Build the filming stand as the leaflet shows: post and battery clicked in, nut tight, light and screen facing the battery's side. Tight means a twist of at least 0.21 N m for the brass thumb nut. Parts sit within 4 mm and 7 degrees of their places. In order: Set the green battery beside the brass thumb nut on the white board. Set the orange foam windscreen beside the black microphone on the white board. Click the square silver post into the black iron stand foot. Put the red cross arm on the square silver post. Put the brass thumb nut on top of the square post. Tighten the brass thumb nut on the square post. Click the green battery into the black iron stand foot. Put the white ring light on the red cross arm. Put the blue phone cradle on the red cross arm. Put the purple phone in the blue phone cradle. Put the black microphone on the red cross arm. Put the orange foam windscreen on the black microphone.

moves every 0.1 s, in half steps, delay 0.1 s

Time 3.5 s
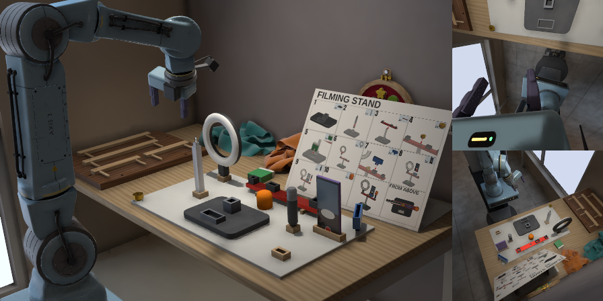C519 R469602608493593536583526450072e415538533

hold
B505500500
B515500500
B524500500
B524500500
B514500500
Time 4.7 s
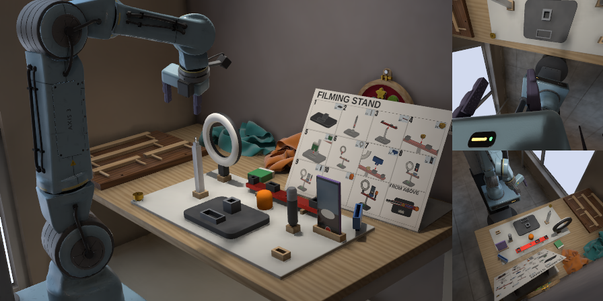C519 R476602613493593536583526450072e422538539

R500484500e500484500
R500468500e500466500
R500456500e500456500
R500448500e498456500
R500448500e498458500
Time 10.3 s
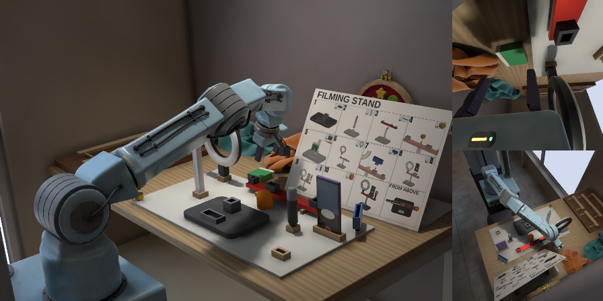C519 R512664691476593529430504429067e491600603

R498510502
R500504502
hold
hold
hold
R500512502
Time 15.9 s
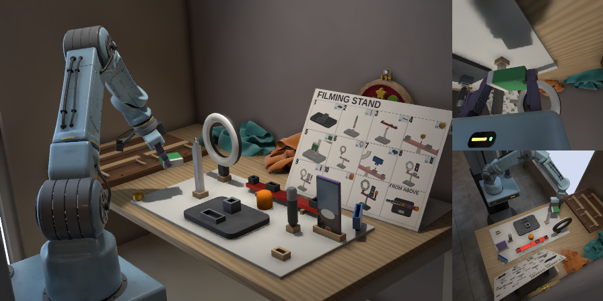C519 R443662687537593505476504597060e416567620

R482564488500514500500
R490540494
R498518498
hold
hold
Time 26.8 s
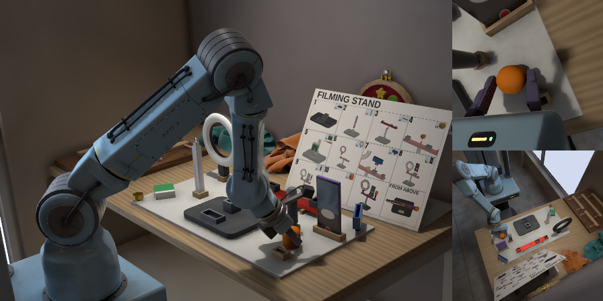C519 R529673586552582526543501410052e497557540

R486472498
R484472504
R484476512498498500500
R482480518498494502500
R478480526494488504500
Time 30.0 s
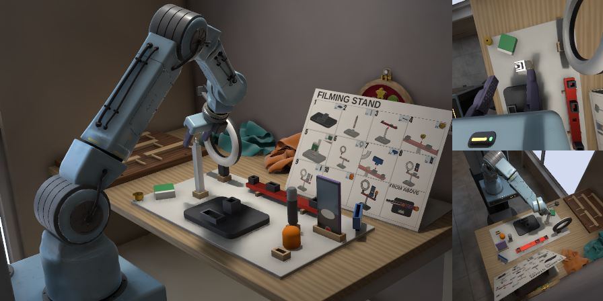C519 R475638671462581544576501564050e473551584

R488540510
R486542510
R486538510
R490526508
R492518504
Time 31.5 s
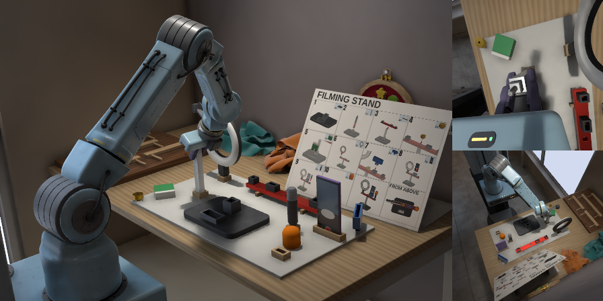C519 R470651674462582544576501564017e475558590

hold
hold
R500488500
R500474500500502500500
R504456494496512498500
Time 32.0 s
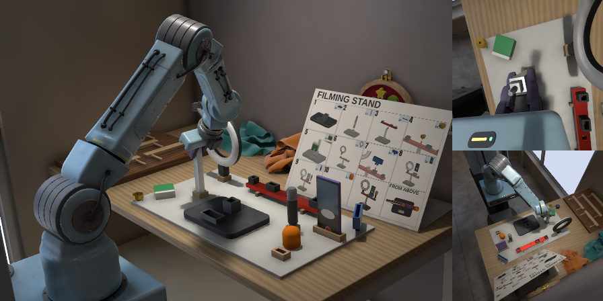C519 R471648674462582544577501564017e474556589

R510446486490526498500
R518446468484544496500
R528456452482556494500
R534464442484560494500
R538470438486564494500
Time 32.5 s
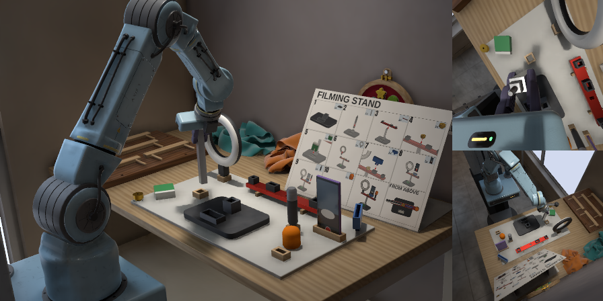C519 R476636665484588544596504527017e457541583

R540478436490564492500
R540482434494566492500
R540486434500566492500
R538490436504564492500
R538496436508564492500
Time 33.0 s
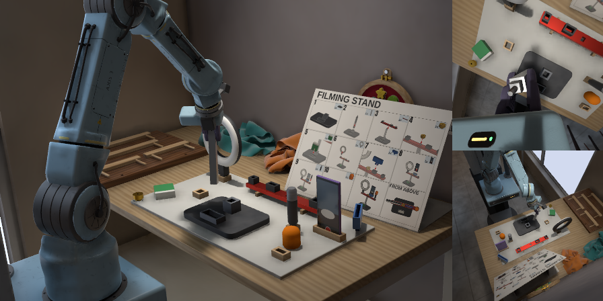C519 R486631649513590541596499473017e444533578

R536502440512562492500
R532510448514558492500
R526518458514550492500
R518522474512536492500
R508520488508522494500
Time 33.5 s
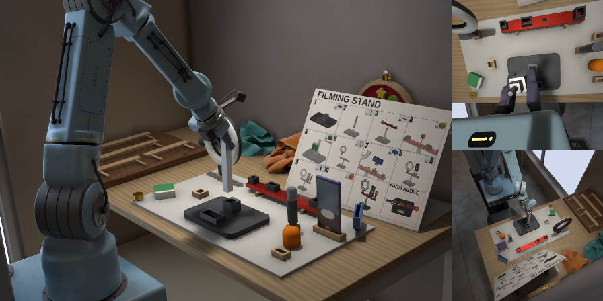C519 R495634635541583538568500426017e434531577

R502512496504510498500
hold
hold
hold
hold
hold
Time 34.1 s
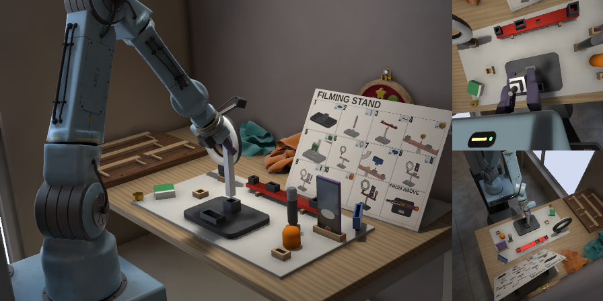C519 R495636634543582537564501423017e435531578

R500508500
R500516502498500500500
R502520500
R500520500e526506500
R500524498e538506496
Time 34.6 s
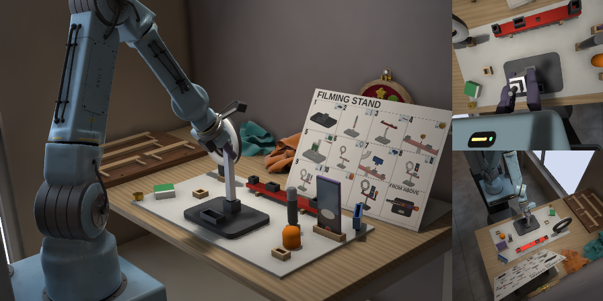C519 R495640634544582537564500423017e438533579

R498530500e542510498
R500532502e538512504
R500528500e530512506
R500520500
R498514500
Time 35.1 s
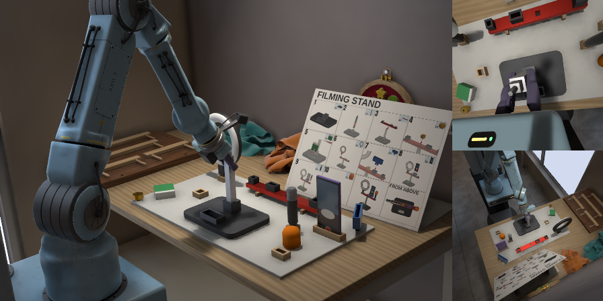C519 R495646634544582537564500424017e447535580

hold
hold
R500506502
R500500502
R500498502
R500496502
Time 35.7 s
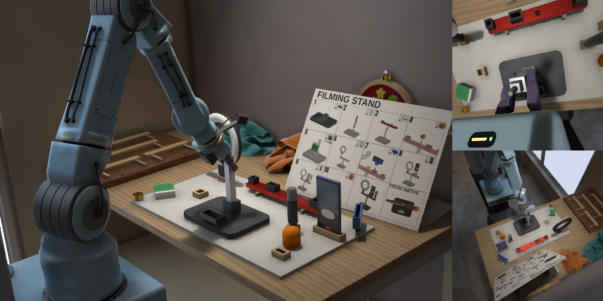C519 R495646634544582537564500423017e447535580

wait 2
R500498500500498500529
hold
R500500498
R500500498
R498490494
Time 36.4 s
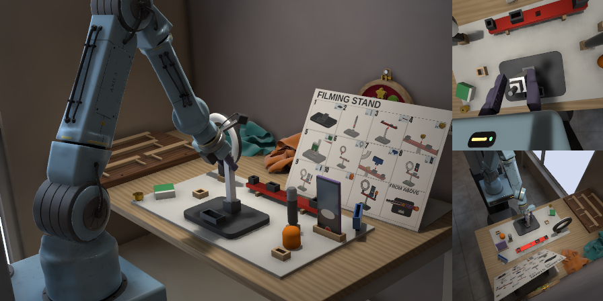C519 R495646634543582537565500424046e447535579

R496478492
R492464490498496502500
R488454490496492504500
R496454498492484508500
R514468512486468514500
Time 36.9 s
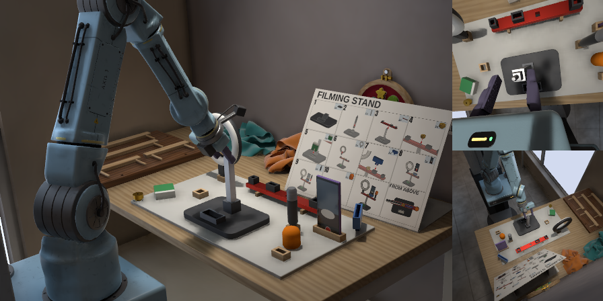C519 R493638632540584538568500427046e437531575

R534482524480456516500
R550500534474450516500
R558516544472446516500
R562534546470446514500
R562546546468446512500
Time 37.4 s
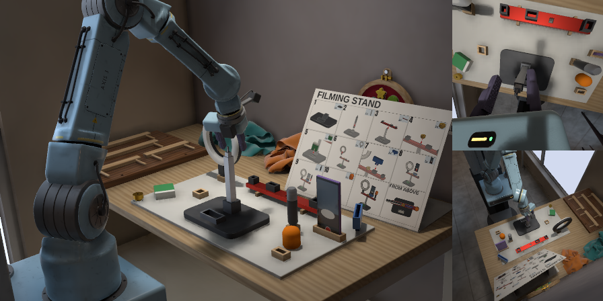C519 R505636640512595529593500464046e448541588

R558552548468446508500
R556558548468444504500
R552558542466444500500
R548558540466446496500
R542554534470446492500
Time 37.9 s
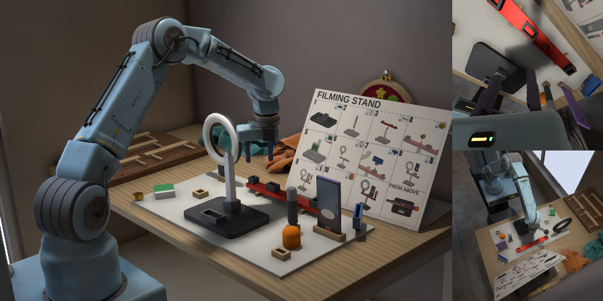C519 R520651652499600500599501515046e465567607

R538550528470444490500
R532540520472448486500
R524532512476454484500
R514524504484464488500
R506518500490478492500
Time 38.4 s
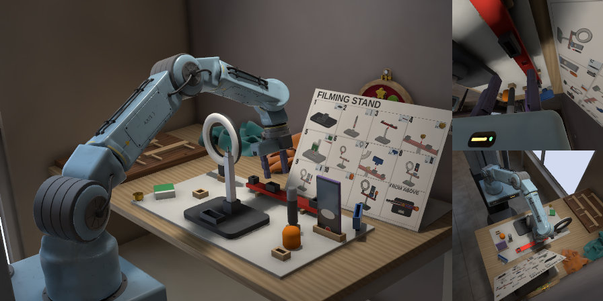C519 R529663658515596478581501559046e466583616

R504510498
R500502500498498498500
hold
hold
hold
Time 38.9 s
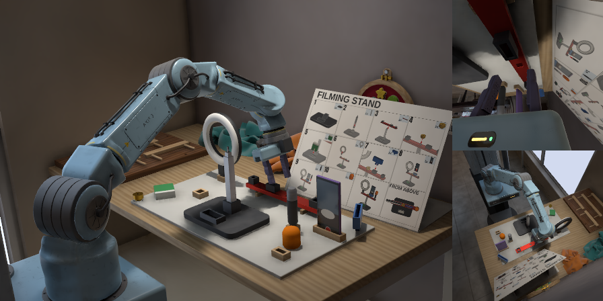C519 R529664658520595476577501564046e466584617

R502508498
R502518496
R502532494
R504542492
R504544492
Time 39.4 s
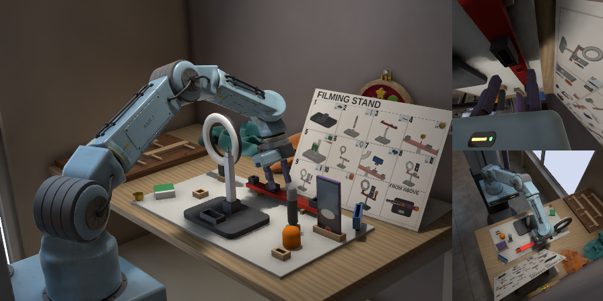C519 R530671656520595476577501564046e467587618

R504538492502500500500
R502528494
R500520494
R498512498
hold
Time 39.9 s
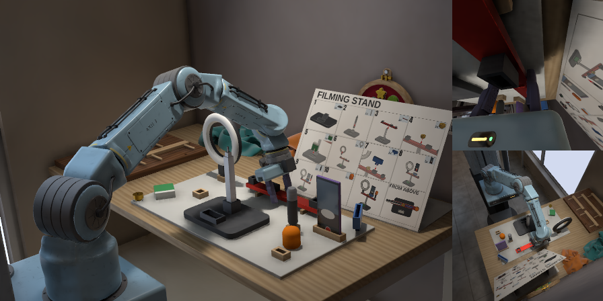C519 R530678655520595476577500564046e468590618

R500500500
hold
R500498500500500500460
R500500500500500500460
R500500500500500500460
R500500500500500500467
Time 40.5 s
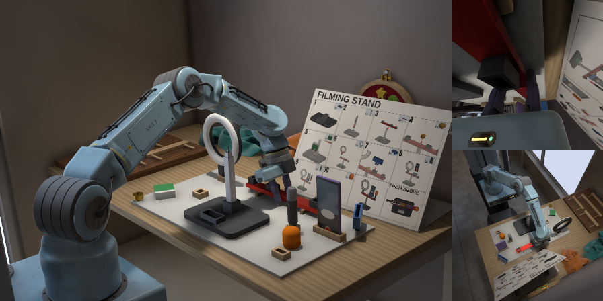C519 R530678655520595476577500564032e468590618

hold
hold
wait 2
R500486500500498500500
R500470500500494500500
R502448496500474500500
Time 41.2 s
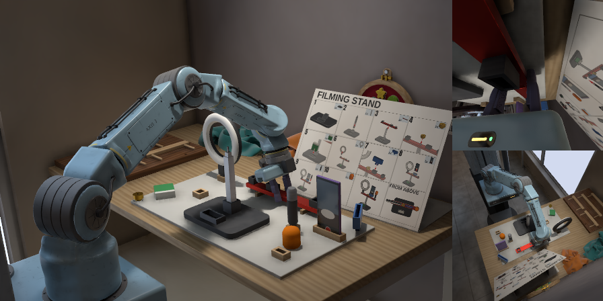C519 R530676655520595477576500565031e467587618

R504432494500452500500
R506422492500438500500
R506424492498434500500
R506430496498434500500
R504434500500432500500
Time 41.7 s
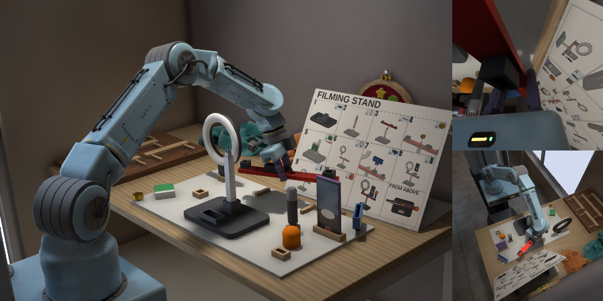C519 R532658653529595489535500594031e465568608

R502442500500432500500
R500446502500432500500
R496452504500432500500
R492456502500432500500
R488460502500432500500
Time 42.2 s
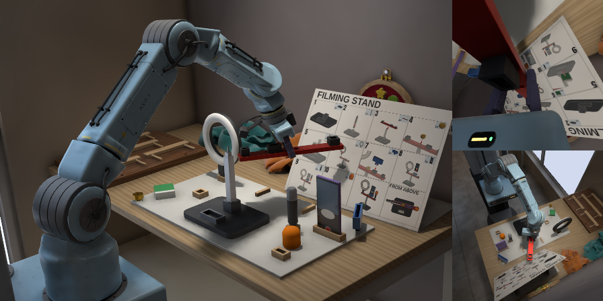C519 R531643654530595509471500596031e469555593

R484464500500432500500
R478468496500432500500
R472470492500432500500
R464474488500432500500
R460474484500432502500e524482438
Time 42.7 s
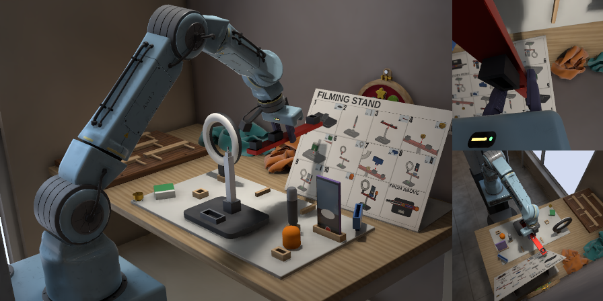C519 R525634653518595525419500559031e474549578

R454478476500432502500
R448480468500432500500
R438484462500432500500
R432486454500430500500
R428488446500432502500
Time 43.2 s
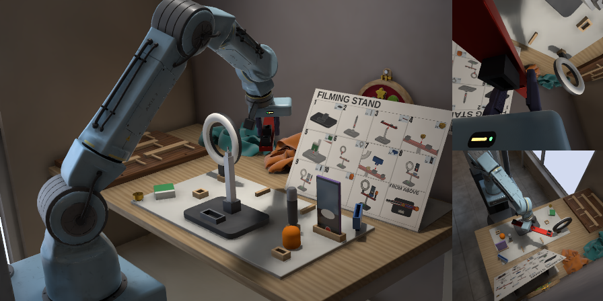C519 R513629646502595531400500504031e477544565

R426492442500432502500
R430500442500436500500
R440508448498442500500
R462510466498458502500
R482510482500474502500
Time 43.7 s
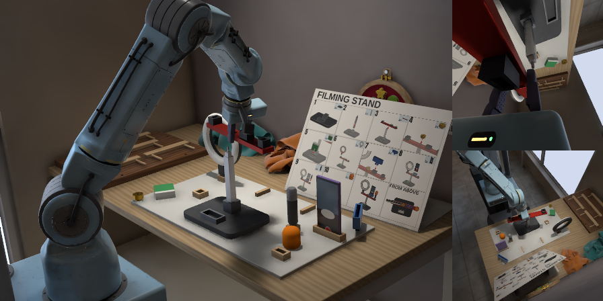C519 R493628631483595526418501443031e477540550

R494506492500488502500
R498502498
hold
hold
hold
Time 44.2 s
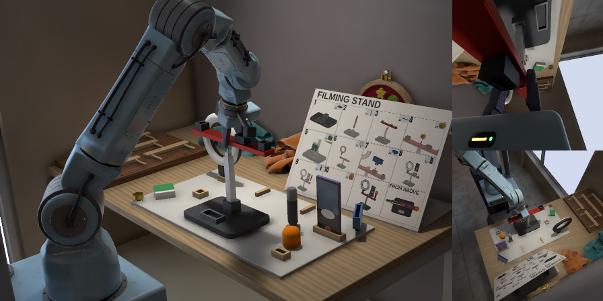C519 R492629629480595524423500436031e478541550

R500508500500498498500
R498516498
R498520498
R500518498
R502522500
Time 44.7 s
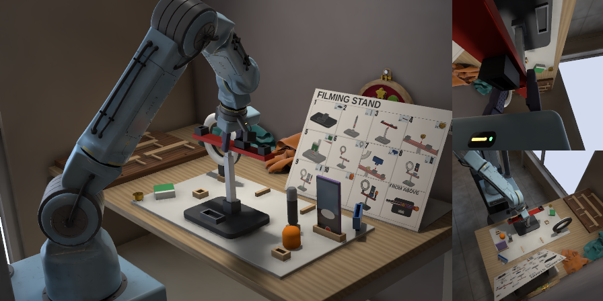C519 R491633629480595524424500435031e480542550

R500528500
R500526500
R500520500
R500510500
hold
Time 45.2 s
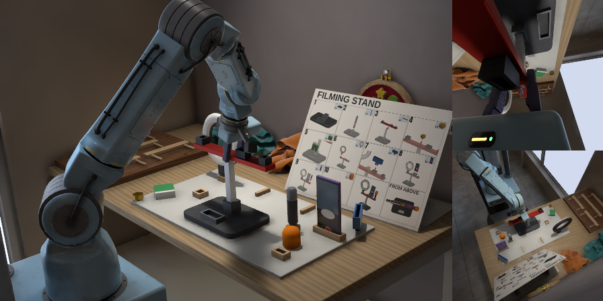C519 R492638629480595524424501435031e482544552

hold
R500502500498500500514
R498502498498500500512
R498500498
R498496498
R500488496
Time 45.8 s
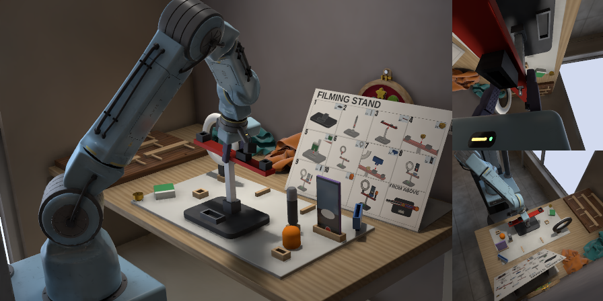C519 R491638629480595523424500435043e482544552

R498476494500498500500
R492456494500492498500
R478442496500484494500
R446456502498472488500
R414482510498462484500
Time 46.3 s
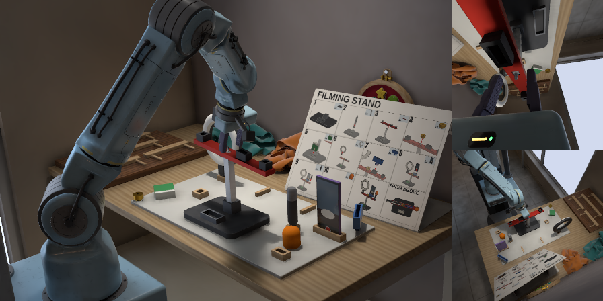C519 R488628628482596522429503429043e474538549

R402506520498460484500e464484526
R404520522496462486500
R410530530496464488500
R414536536496464488500
R418540540496466490500
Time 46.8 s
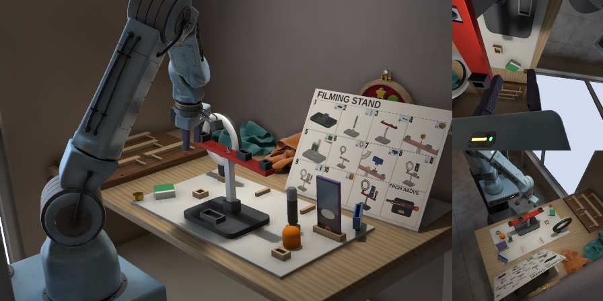C519 R463632634489598513460508409043e467536561

R422544548496468490500
R426548554496470492500
R432548556496472492500
R438550558496474492500
R440552562496474494500
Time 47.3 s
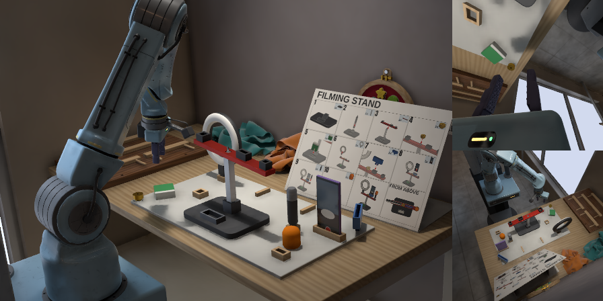C519 R443645647494600506488506401043e463545585

R444554564496476494500
R448556560496478494500
R456558556496480496500
R466556548496482496500
R480544530498486496500
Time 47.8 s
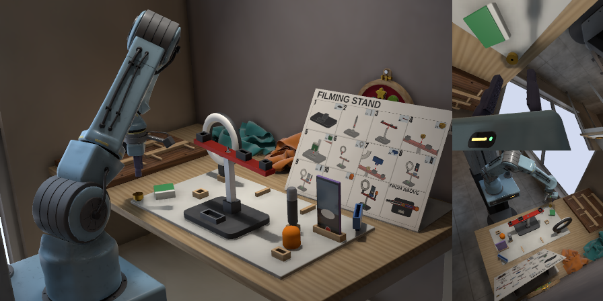C519 R429660664498600501510501400043e457560606

R488528514500492498500
R496514504500496500500
hold
hold
R502498500
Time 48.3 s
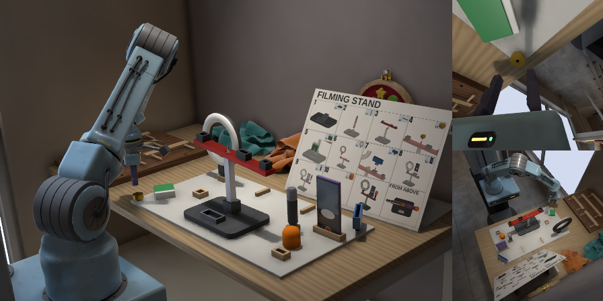C519 R426666667499600500515500401043e456564609

hold
hold
hold
R500508500
R500518502
R502530502502500500500
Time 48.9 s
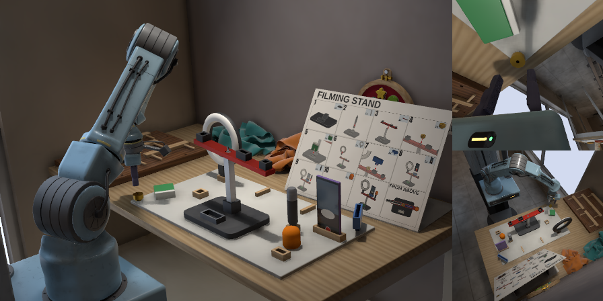C519 R427667667499600500515500401043e456565610

R502540502
R500544502
R498542504
R498532504
R500520504
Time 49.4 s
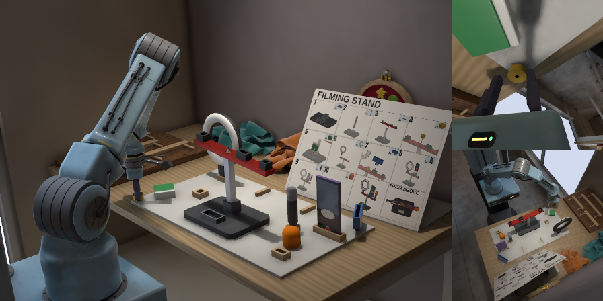C519 R426678668499600501515501401043e456571615

R500510502
hold
hold
hold
R500500500500500502460
R500500500500500502460
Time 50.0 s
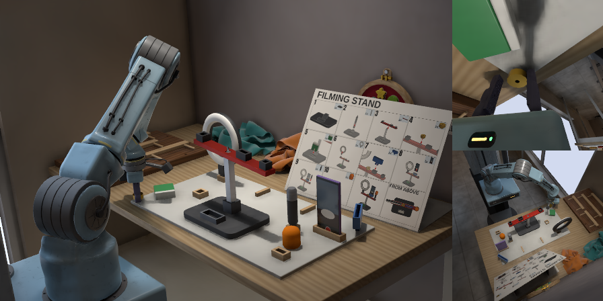C519 R426679668499600501515501401043e456572615

R502500500500500500460
R500500500500500500465
hold
hold
hold
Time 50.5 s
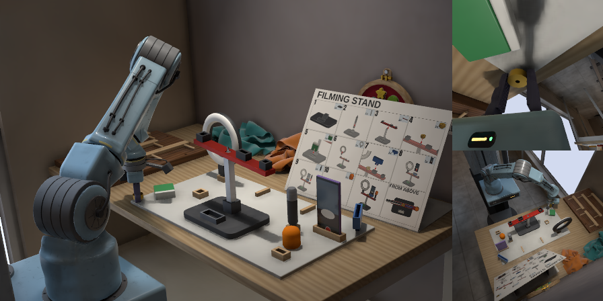C519 R426679668498600501515501401029e456572615

hold
R500486500
R502470498e506484488
R504444494e508468474
R508424490e508454462
R518410482e510442450
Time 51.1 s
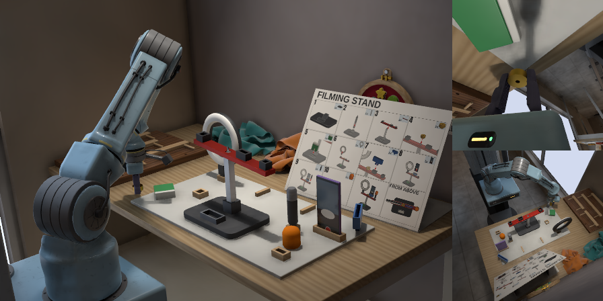C519 R427668667498600501515501401029e457565610

R530404472e514438438
R540406464e516438432
R546414458e518444428
R554422456498498500500
R562428454
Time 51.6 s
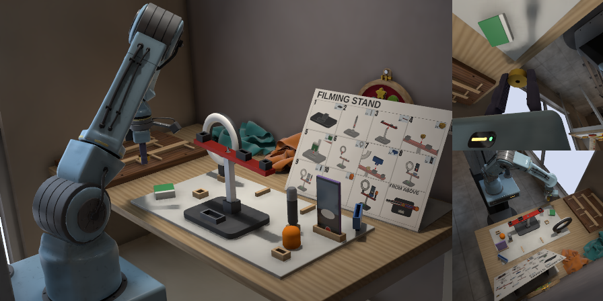C519 R439644657499600501516501401029e462549591

R568436454
R574442452
R580448452
R582456454
R588462454
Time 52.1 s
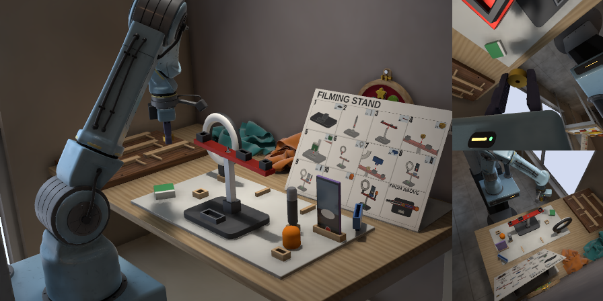C519 R459628644499600501516501401029e465539571

R590470456
R596480458
R598488460498498498500
R592502466
R580514472
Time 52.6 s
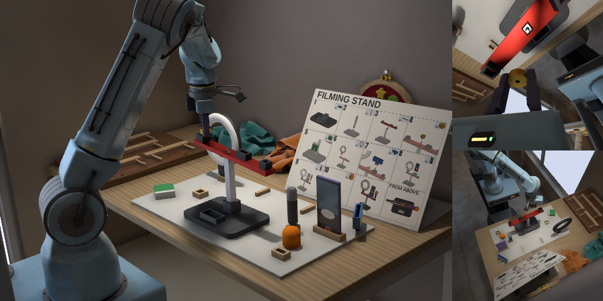C519 R484624633499600500517500401029e471539560

R554522484
R530522492
R510512498e516508496
R502504500e510504496
Re502502498
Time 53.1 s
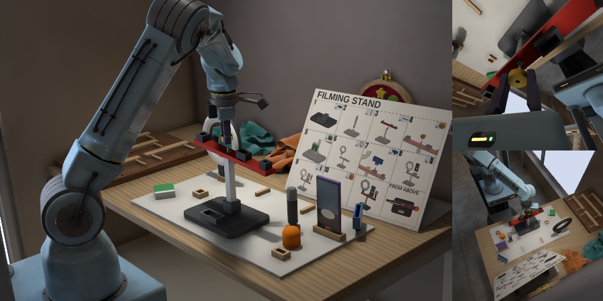C519 R493628631499600500517500401029e476541559

hold
hold
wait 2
R500508500
R500516500502498502500
R500518500
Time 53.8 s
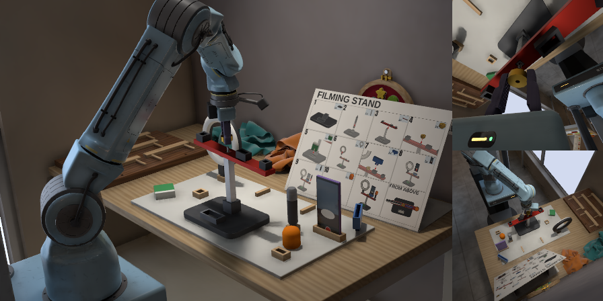C519 R492628631499600500517500401029e476542559

R500516500500500500500
R500514500
R500514500
R500510500
hold
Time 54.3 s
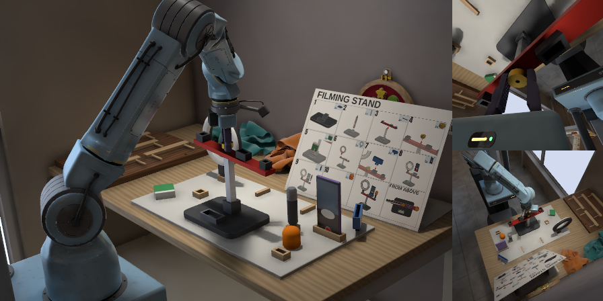C519 R493633631499600501518501402029e478543560

hold
R496502500500524500500
R492502500500550500500
R490502502500576500500
R488502504500598502500
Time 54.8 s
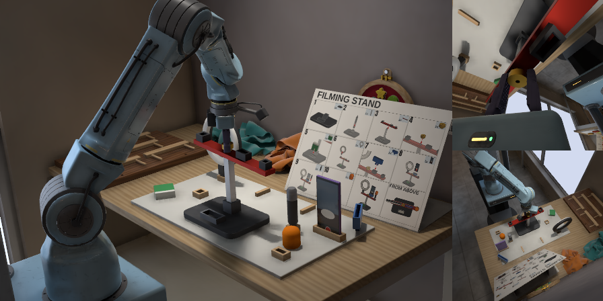C519 R491633631499600501484501401029e475542561

R488502508500608500500
R490502510498608500500
R492502512498606500500
R494502512500606500500
R498502514500608500500
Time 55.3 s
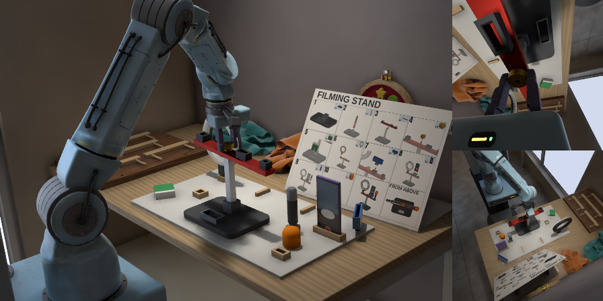C519 R489633633500600501408500460029e466538567

R500502514500608500500
R502502514500610500500
R506502514500612502500
R508502512500612502500
R510502510500614500500
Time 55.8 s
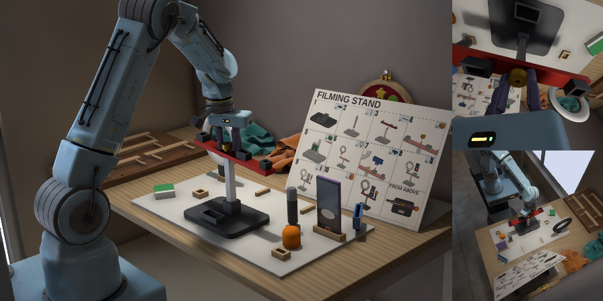C519 R490633637500600501419500559029e460538574

R512502508500612500500e488504522
R514502506500612500500
R514502502500612502500
R514502500500614500500
R514502496500614500500
